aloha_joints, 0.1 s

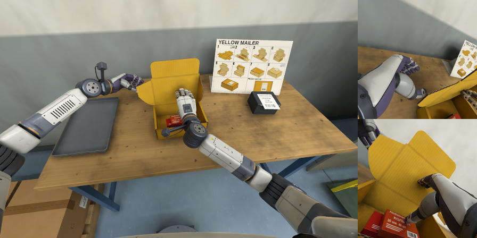R joints 29 19 -52 104 -37 -51 67, 630 -23 113, 76 11 -65, 64 10 76, 96, tips 15 -10 124, 21 106 124, 4 106 125, -13 106 121, -28 104 102. L joints 58 45 -60 79 94 -28 42, 710 160 165, 12 -86 -50, -99 -14 0, 54, tips 15 -13 125, 21 -81 125, 4 -81 125, -13 -82 122, -27 -84 109. Torso joints 671. Base. Head -2 49. Camera 127 -4 580, 66 -2 -75, -3 -100 0
[1.014, 0.786, -1.044, 1.378, 1.633, -0.491, 0.733, 0.56, 0.015, -0.013, 0.125, 0.021, -0.081, 0.125, 0.004, -0.081, 0.125, -0.013, -0.082, 0.122, -0.027, -0.084, 0.109, 0.500, 0.340, -0.913, 1.820, -0.653, -0.893, 1.172, 1.00, 0.015, -0.010, 0.124, 0.021, 0.106, 0.124, 0.004, 0.106, 0.125, -0.013, 0.106, 0.121, -0.028, 0.104, 0.102, 0.671, 0.000, 0.000, 0.000, -0.033, 0.850]

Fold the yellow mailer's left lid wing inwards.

[1.015, 0.776, -1.045, 1.362, 1.635, -0.494, 0.726, 0.56, 0.015, -0.012, 0.125, 0.021, -0.081, 0.125, 0.004, -0.081, 0.126, -0.013, -0.082, 0.122, -0.027, -0.084, 0.109, 0.486, 0.332, -0.908, 1.767, -0.687, -0.849, 1.211, 1.00, 0.015, -0.013, 0.123, 0.021, 0.106, 0.124, 0.004, 0.107, 0.125, -0.013, 0.107, 0.121, -0.028, 0.105, 0.102, 0.670, 0.000, 0.000, 0.000, -0.033, 0.849]
